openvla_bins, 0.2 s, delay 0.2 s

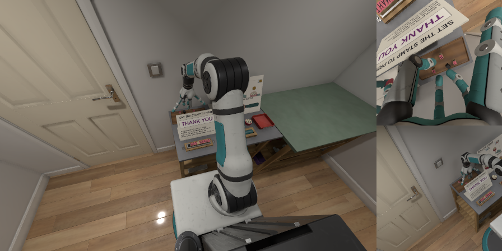R -8 -142 883, -4 63 78, -35 -74 58, 33, tips 0 -24 147, 111 -36 131, 14 20 147, -14 20 147, -113 -37 129. Base. Camera 818, 0 -60 -80

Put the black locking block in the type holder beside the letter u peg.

125 129 167 128 132 134 53 128 128 128 128 128 128 128 128 128 128 128 128 128 128 128 128 128 128
